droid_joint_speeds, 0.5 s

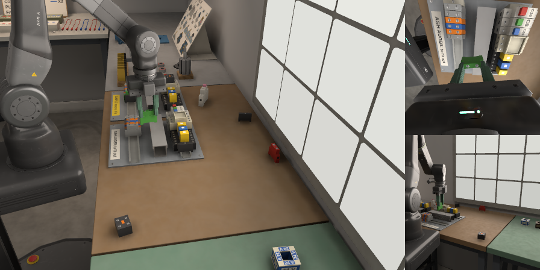R joints -8 22 114 0 44 103, 396 -22 976, 1 0 -100, 100 -9 1, 37. Torso joints 493. Base. Camera 135 -936 1494, 37 76 -54, 90 -43 3

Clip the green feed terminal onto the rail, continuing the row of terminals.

[-0.31, 0.17, 0.32, -0.01, -0.49, 0.58, 0.76, 0.000, 0.000, 0.000, 0.000]
